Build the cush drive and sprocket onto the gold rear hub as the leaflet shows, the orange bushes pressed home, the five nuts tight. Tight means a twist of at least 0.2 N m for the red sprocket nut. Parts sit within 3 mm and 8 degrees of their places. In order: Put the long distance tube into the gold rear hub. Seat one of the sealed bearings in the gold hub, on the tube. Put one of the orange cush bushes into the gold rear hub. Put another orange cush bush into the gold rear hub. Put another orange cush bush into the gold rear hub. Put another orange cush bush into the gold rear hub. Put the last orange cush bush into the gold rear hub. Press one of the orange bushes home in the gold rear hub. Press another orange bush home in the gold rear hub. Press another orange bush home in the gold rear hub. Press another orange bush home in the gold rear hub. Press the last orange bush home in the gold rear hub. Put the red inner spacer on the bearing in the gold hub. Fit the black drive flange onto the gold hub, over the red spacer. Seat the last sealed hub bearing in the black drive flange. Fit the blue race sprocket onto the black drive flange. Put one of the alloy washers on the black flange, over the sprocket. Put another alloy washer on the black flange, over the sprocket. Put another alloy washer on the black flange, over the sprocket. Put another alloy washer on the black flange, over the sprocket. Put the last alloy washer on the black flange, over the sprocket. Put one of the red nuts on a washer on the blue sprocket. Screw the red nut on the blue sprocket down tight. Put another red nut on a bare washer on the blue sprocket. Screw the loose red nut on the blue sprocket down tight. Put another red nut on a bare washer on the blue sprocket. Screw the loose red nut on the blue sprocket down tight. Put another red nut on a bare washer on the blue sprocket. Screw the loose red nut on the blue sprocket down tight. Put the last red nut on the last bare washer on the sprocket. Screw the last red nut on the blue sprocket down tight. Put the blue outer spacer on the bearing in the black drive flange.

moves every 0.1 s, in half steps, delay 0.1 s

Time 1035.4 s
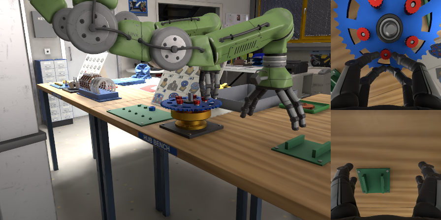C515 R571555431500600500441500580126t519419643i518580643m482581643r482419643e498503407 L539550501499600500486500599026t519519647i518478647m482494647r482508647e464486483

Lt500484494i500522492m500522488r500479489
Lt500497500i500503500m500502499r500497499
Lt500497499i500504499m500506497r500494497
Lt500496499i500507498m500510496r500490496
Lt500494498
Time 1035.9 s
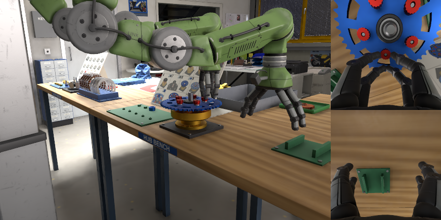C515 R571555431500600500441500580126t519419643i518580643m482581643r482419643e498503407 L539550501499600500486500599021t519518647i518481646m482494647r482507647e464486483

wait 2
Lt500497499i500504499m500505498r500495498
Lt500501500i500501500m500500499r500499500
Li500499500m500499500r500501500
Lt500502500i500498500m500498500r500502500
Lt500502500i500497500m500498500r500502500
Lt500503500i500497500m500497500r500503500
Lt500507500i500493500m500490499r500511499
Lt500505500i500495500m500486499r500513499
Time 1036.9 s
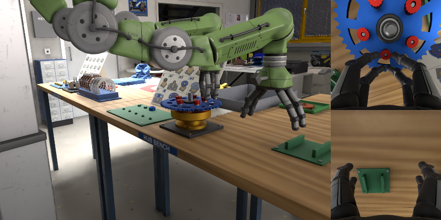C515 R571555431500600500441500580126t519419643i518580643m482581643r482419643e498503407 L539550501499600500486500599029t519522647i518477646m482490647r482511647e464486483

Lt500501500i500498500
Lt500497500i500502500
Li500504500
L498496500
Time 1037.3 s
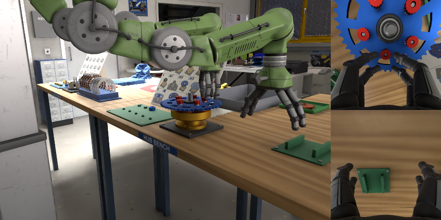C515 R571555431500600500441500580126t519419643i518580643m482581643r482419643e498503407 L539550501499600500486500599030t519522647i518476646m482478646r482522646e464486483

Lt500495500i500504500m500505500r500496500e500512502
Lt500495500i500505500m500505500
Lt500495500r500496500
Li500505500m500505500r500495500
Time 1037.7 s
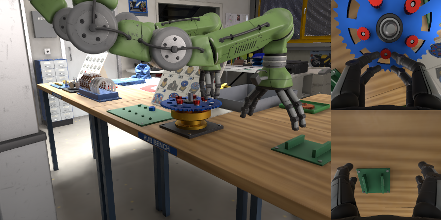C515 R571555431500600500441500580126t519419643i518580643m482581643r482419643e498503407 L539550501499600500486500599022t519518647i518480647m482482646r482518646e464487483

Lt500500499i500499500m500505500
L496498498r500496500
Li500499500m500505500r500495500
Lm500505500
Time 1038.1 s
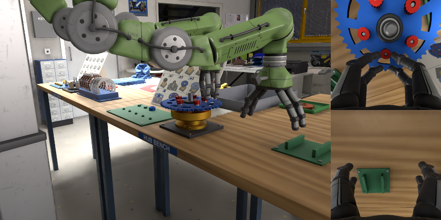C515 R571555431500600500441500580126t519419643i518580643m482581643r482419643e498503407 L539550501499600500486500599023t519519646i518479647m482487647r482514646e464487483

Lt500501500m500505500r500495500
L496498500m500505500r500495500
Lm500505500r500495500
Lm500504500r500495500
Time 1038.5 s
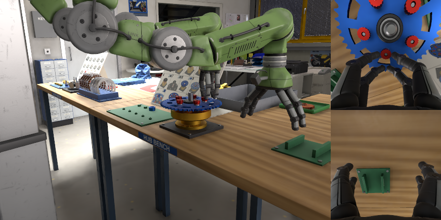C515 R571555431500600500441500580126t519419643i518580643m482581643r482419643e498503407 L539550501499600500486500599024t519520646i518479647m482493647r482508647e464487483

Lt500494498i500511497m500509496r500491496
Lt500478490i500533484m500530480r500470481
Lt500497501i500501500m500502500r500497500
Lt500500501i500505499m500509497r500491497
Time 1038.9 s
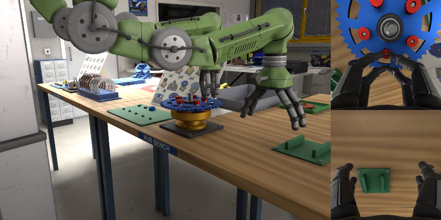C515 R571555430500600500441500581126t519419643i518580643m482581643r482419643e498503407 L539549500499600500486500599010t519513644i518486645m482495646r482506646e464487483

Li500505498m500510496r500490496
Lt500499499i500507497m500513494r500488494
Lt500498499i500508497m500514494r500487494
Lt500497499i500510496m500515493r500486493
Lt500496498i500511496m500516492r500485492
L496506500500504498500t500495498i500512495m500517491r500483491
L496514498500514498500i500513494m500518490r500482490
L494516496500534500500t500493497i500515494m500519489r500481490
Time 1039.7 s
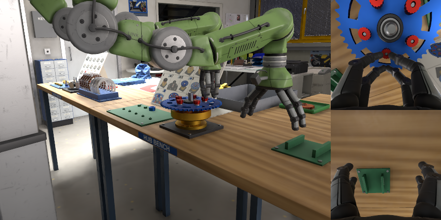C515 R571555430500600500441500580126t519419643i518580643m482581643r482419643e498503407 L539549500500600500488500599010t519513644i518486645m482495647r482506646e464487482

L494518492500558502500i500516493m500520488r500480489
L494518490500580500500t499492497i500517493m500522488r500479489
L490516488500596500500t499491496i500518492m500523487r500478487
L488516488500598500500t499490496i500520491m500524486r500476486
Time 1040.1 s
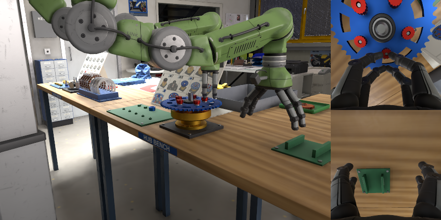C515 R571555430500600500441500580126t519419643i518580643m482581643r482419643e498503407 L539549498500600500534500594010t519513644i518486645m482495646r482506646e464489481

L486516490498594500500
L484516496500582500500t499488495i500522490m500526484r500474485
L484516500500570500500i500523490m500527484r500473484
L486516502500550502500t499487494i500525489m500528483r500472483
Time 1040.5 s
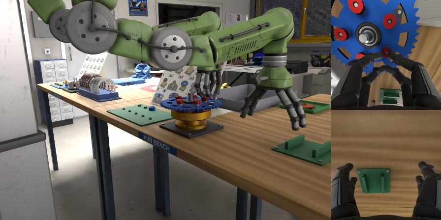C515 R571555430500600500441500581126t519419643i518580643m482581643r482419643e498503407 L538549495500600501583499555010t519512644i518486644m482495646r482505646e462493480

Lt499486494i500526488m500529482r500471482e494522500
L492516508498508500500t500485493i500527487m500530481r500470481
Li500528486m500531479r500469480
Lt500484492i500529485m500532478r500468479
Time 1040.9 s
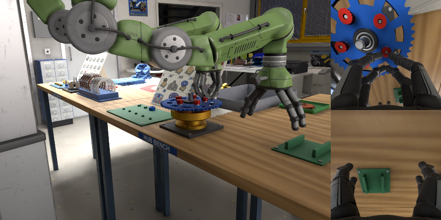C515 R571555430500600500441500580126t519419643i518580643m482581643r482419643e498503407 L537549495500600501591499541010t519512644i518486645m482496646r482505646e462495480

L492516508500514502500t500483491i500530484m500533477r500467478
L488516506500536502500t500482491i500531483m500534476r500466477
L486516506498552500500t499482490i500532482m500535475r500465476
L484516506498558500500t499481489i500533481m500536474r500465474
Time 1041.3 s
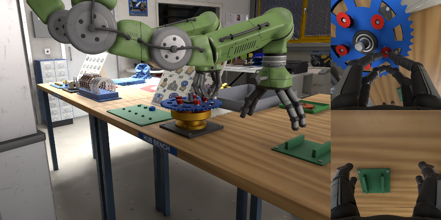C515 R571555430500600500441500580126t519419643i518580643m482581643r482419643e498503407 L536549495500600501597500526010t519512644i518486644m482496646r482505646e461496479

L486516508498556500500t499480489i500534480m500537473r500464473
L488516506498554500500i500535480m500537472r500463473
L490516504498540500500t499478488i500536479m500538471r500462472
L494516502498520502500t499477487i500536477m500539469r500462470
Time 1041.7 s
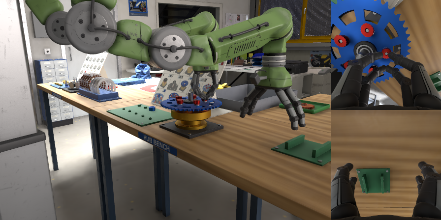C515 R571555431500600500441500580126t519419643i518580643m482581643r482419643e498503408 L534549496501600501599499488010t519512644i518486644m482496646r482505646e459498479

Li500537477m500540469r500461470
Lt499476486i500538476m500541467r500460468
L496516500498504500500i500539474m500541466r500459467
Lt499475485i500540474m500542465r500458466
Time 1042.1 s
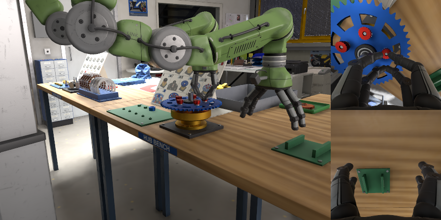C515 R571555430500600500441500580126t519419643i518580643m482581643r482419643e498503407 L534549496500600501599500484010t519512644i518486644m482496646r482505646e459498479

Lt499474484i500541473m500543464r500458465
L496516500498510502500t499473484i500542472m500543463r500457464
L494516500498526502500t499473483i500542471m500544462r500456463
L492516502498536500500t499472482i500543469m500545460r500456461
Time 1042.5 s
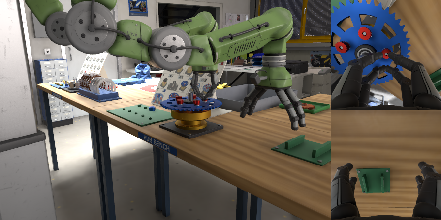C515 R571555430500600500441500580126t519419643i518580643m482581643r482419643e498503407 L534549496500600502598500480010t519512644i518486644m482496646r482505646e459498479

L492516502498534500500t499471482i500544468m500545459r500455460
L494516502496526502500t499471481i500545467m500546458r500455459
Lt498470480i500545466m500547457r500454458
Lt498469480i500546465m500547456r500453457
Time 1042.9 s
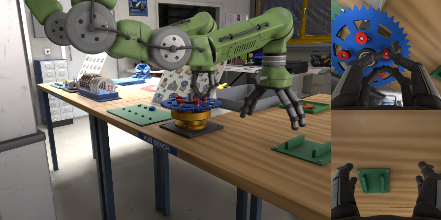C515 R571555430500600500441500580126t519419643i518580643m482581643r482419643e498503407 L533549496500600501592500462010t520512644i518486644m482496646r482505646e459499479

L496516500498506500500t498469479i500547464m500548454r500453455
hold
hold
Lt499471481i500544468m500544460r500456461
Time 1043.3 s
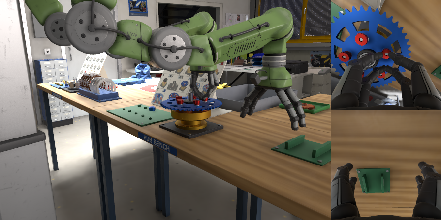C515 R571555430500600500441500580126t519419643i518580643m482581643r482419643e498503407 L533549496501600502592500461010t520512644i518486644m482496646r482505646e458500479

Lt499483492i500529485m500526481r500474482
L496504500t499498500i500507499m500499497r500500497
L496482500t499504503i500498502m500488501r500511501
L492456508498500500500t499508502i500493502m500485501r500514501
L482436520500494500500t499509502i500491502m500487502r500513502
L460446540500484500500t499505501i500494501
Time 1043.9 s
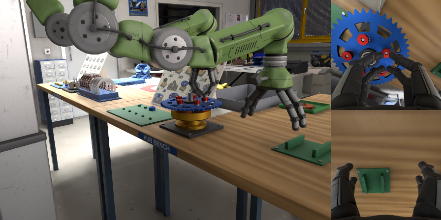C515 R572555431500600500441500580126t519419643i518580643m482581643r482419643e498503407 L533544498500600501592500461018t519518646i518484646m482485646r482515646e458497480

L443468567498474500500
L433490583498470500500t500499500
L431500589500468502500
L431502591500466502500
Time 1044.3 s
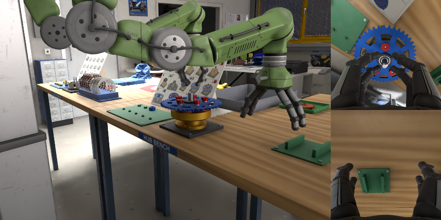C515 R571555431500600500441500581126t519419643i518580643m482581643r482419643e498503407 L521538512501600500598499479025t518520647i518480647m482480647r482520646e450497487

L433502591500466502500
L433502587500468500500
L431502587502468500500
L431504587502468500500
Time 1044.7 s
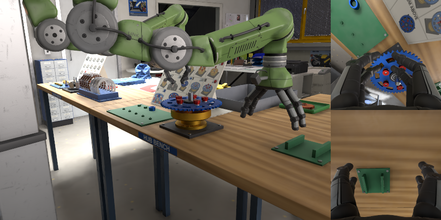C515 R571555431500600500441500581126t519419643i518580643m482581643r482419643e498503407 L507539532500600500600500504024t518520647i518480647m482480647r482520646e442498494

L431512585500468502500
L435528581500470502500
L441548577502472500500
L449566566502474500500
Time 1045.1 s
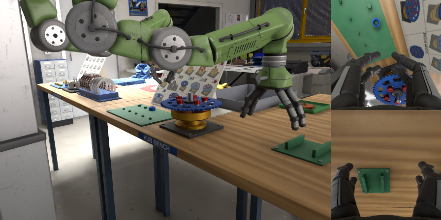C515 R571555431500600500441500581126t519419643i518580643m482581643r482419643e498503407 L493543550500600500596500527024t518520647i518480647m482480647r482520646e436501502

L453578558502478500500
L458578550502482500500
L464568544502484500500
L472554534502486500500
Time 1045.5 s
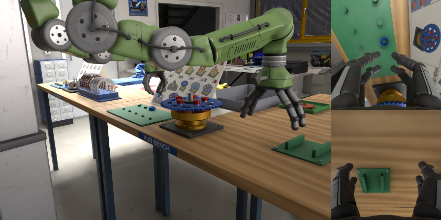C515 R571555431500600500441500580126t519419643i518580643m482581643r482419643e498503407 L483559563499600500591501542024t518520647i518480647m482480647r482520646e432507506

L482536522502490500500
L488522512
hold
hold
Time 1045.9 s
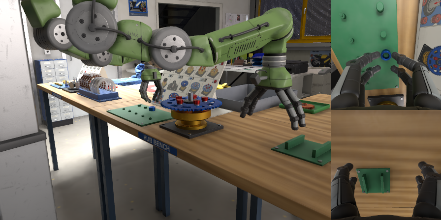C515 R571555431500600500441500580126t519419643i518580643m482581643r482419643e498503407 L480567568499600500588501548024t518520647i518480647m482480647r482520646e431508508

hold
hold
hold
L500500498
Le500510500
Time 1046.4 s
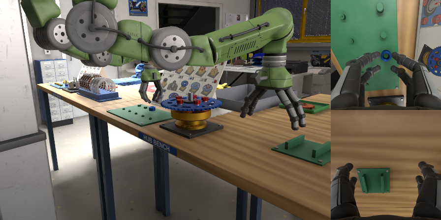C515 R571555431500600500441500580126t519419643i518580643m482581643r482419643e498503407 L480567568499600500588501548024t518520647i518480647m482480647r482520646e432508508

hold
hold
hold
L498510498
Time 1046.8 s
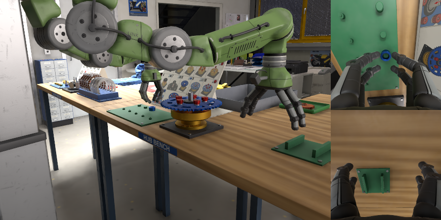C515 R571555431500600500441500580126t519419643i518580643m482581643r482419643e498503407 L480567568499600500588500548024t518520647i518480647m482480647r482520646e432509508

L498524498
L498534498
L498538498
L498532498
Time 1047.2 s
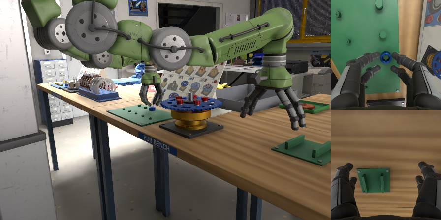C515 R571555431500600500441500580126t519419643i518580643m482581643r482419643e498503407 L480573567499600500588501548024t518520647i518480647m482480647r482520646e432511508

L498520498
L498508498
hold
hold
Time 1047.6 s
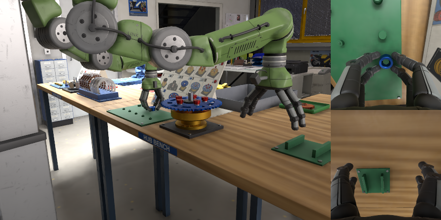C515 R571555431500600500441500580126t519419643i518580643m482581643r482419643e498503407 L480577567499600500588501548024t518520647i518480647m482480647r482520646e431511507

L498498500t500497500i500503500m500503500r500497500
Lt500495500i500505500m500505500r500495500
Lt500495500i500505500
Lt500495500i500505500m500505500r500495500
Lt500495500i500505500m500505500r500495500
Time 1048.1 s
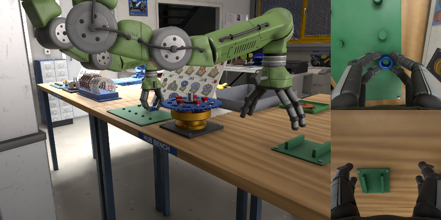C515 R571555431500600500441500580126t519419643i518580643m482581643r482419643e498503407 L480577567499600500588501548015t518515647i518484647m482484647r482516647e431511507

Lt500495500i500505500m500505500r500495500
Lt500499500i500503500m500501500r500495500
Lt500497498i500505498m500505498r500496498
Lt500492496i500511495m500511495r500490495
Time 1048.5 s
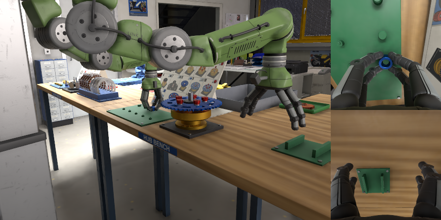C515 R571555431500600500441500580126t519419643i518580643m482581643r482419643e498503407 L480577567499600500588500548010t518513647i518487647m482486647r482512647e431511507

Lt500488494i500517492m500517492r500485492
Lm500517492r500485493
Lm500515493
Lt499490496m500511495r500489495
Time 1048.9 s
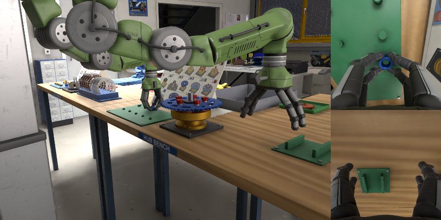C515 R571555431500600500441500580126t519419643i518580643m482581643r482419643e498503407 L480577567499600500588501548006t520510646i518489646m482492645r482509645e431511507

Lm500510496r500489496
hold
L498496498
L498476498
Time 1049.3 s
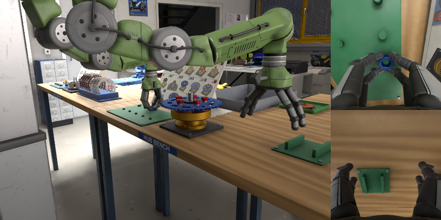C515 R571555431500600500441500580126t519419643i518580643m482581643r482419643e498503407 L480577567499600500588501548005t520510646i518489646m482491645r482509645e431511507

L500450496
L510432480e504494494
L522424460
L535432438
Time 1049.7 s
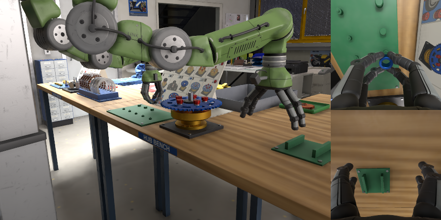C515 R571555431500600500441500581126t519419643i518580643m482581643r482419643e498503407 L483564563500600501588500548005t520510646i518489646m482491645r482509645e432510505

L547442420
L553454410
L555458410
L555460408t498490496i501516493m501510496r501489495
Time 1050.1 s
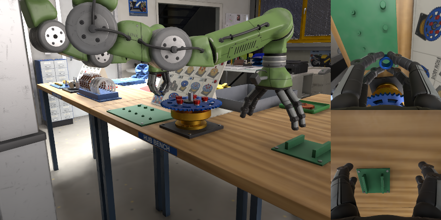C515 R571555431500600500441500580126t519419643i518580643m482581643r482419643e498503407 L494553545499600501588500548005t520510646i518489646m482491645r482509645e435507497

L553460408
L551460410
L553460410i501516492m501510495r501489495
L553462410i501516492m501510495r501489495
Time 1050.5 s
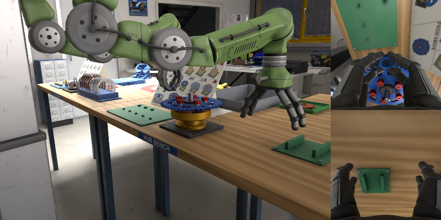C515 R571555431500600500441500580126t519419643i518580643m482581643r482419643e498503407 L506544526499600501588500548005t520510646i518489646m482491645r482509645e440502489

L553466412t498490495i501516492m501510495r501489495
L547476420i501516493m501510496r501489495
L539486430i501516493m501510496r501489495
L531496442i502516493m502510496r502489495
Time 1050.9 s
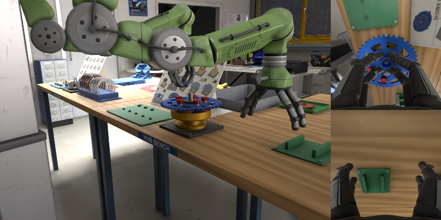C515 R571555431500600500441500580126t519419643i518580643m482581643r482419643e498503407 L516539508499600501588501548005t520510646i518489646m482491645r482509645e446497483

L526502454i502516493m502510496r502489496
L518502468i502516493m502510496r502489496
L510502480i502516493m502510496r502489496
L504502488i502516493m502510496r502489495
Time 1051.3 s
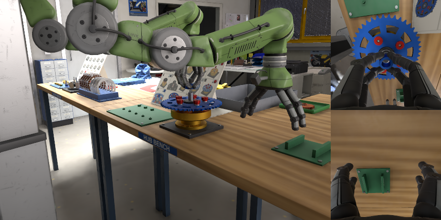C515 R571555431500600500441500580126t519419643i518580643m482581643r482419643e498503407 L521540500499600501588501548005t519510646i518489646m482491645r482509645e449496480

Li502516493m502511496r502489495
L496498500500500498500i502516493m502511496r502490495
Li502516492m502511495r502490495
Li502516492m502510495r502489495
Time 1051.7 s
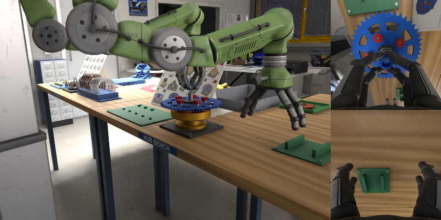C515 R571555431500600500441500580126t519419643i518580643m482581643r482419643e498503407 L521540500500600501588500548005t519510646i518489646m482491646r482509645e449496480

Li502516492m502510495r502489495
Li502516493m502510495r502489495
Li502516493m502510496r502489495
Li502516493m502510496r502489495
L496498502i502516493m502510496r502489495
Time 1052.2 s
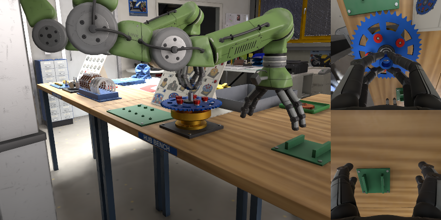C515 R571555431500600500441500580126t519419643i518580643m482581643r482419643e498503407 L521540500500600501588500548005t519510646i518489646m482491645r482509645e449496480

Li502516492m502510495r502489495
Li502516492m502510495r502489495
Li502516492m503510495r502489495
Li502516493m503510496r503489495
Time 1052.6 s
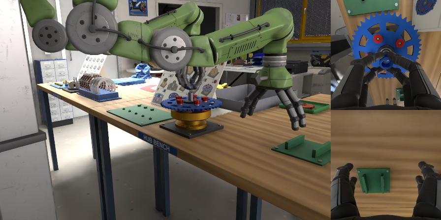C515 R571555431500600500441500580126t519419643i518580643m482581643r482419643e498503407 L521540500500600501588500548005t519510646i518489646m482491645r482509645e449496480

L496504500i503516493m503510496r503489495
L496514498i503516493m503510496r503489495
L496528498i503516493m503510496r503489495
L498538500i503516493m503510496r503490495
L496538500i503516493m503510496r503489495
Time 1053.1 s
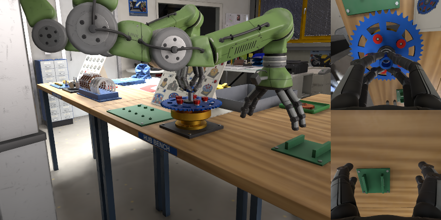C515 R571555431500600500441500581126t519419643i518580643m482581643r482419643e498503407 L521544500500600500588500548005t519510646i518489646m482491645r482509645e448499480

L496530500i503516492m503510495r503489495
L496520500t499495498i501508497m501505498r501495498
Lt500501500i500501500m500501500r500500501
Li500499500m500499500r500501500
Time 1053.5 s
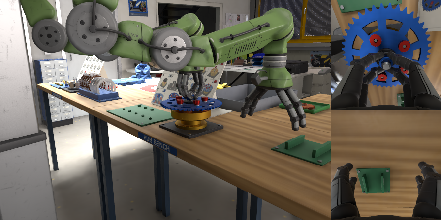C515 R571555431500600500441500580126t519419643i518580643m482581643r482419643e498503407 L521551500500600500588500548006t520510646i518488646m482491645r482509645e448502480

Lt500501500i500498500m500498500r500501500
Lt499502500i500498500m500497500r500502500
Lt499503500i500497500m500497500r500503500
Lt499507500i500493500m500491500r500508500
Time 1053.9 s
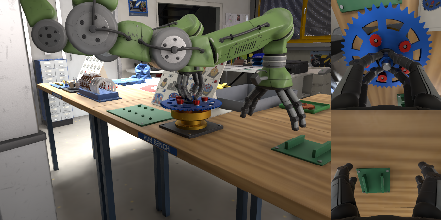C515 R571555431500600500441500580126t519419643i518580643m482581643r482419643e498503407 L521551500500600501588500548011t520513646i518486646m482489646r482511646e448502480

Lt499508500i500493500m500490501r500510501
Lt499507500i500496500m500493501r500510501
Lt499502500r500504500
hold
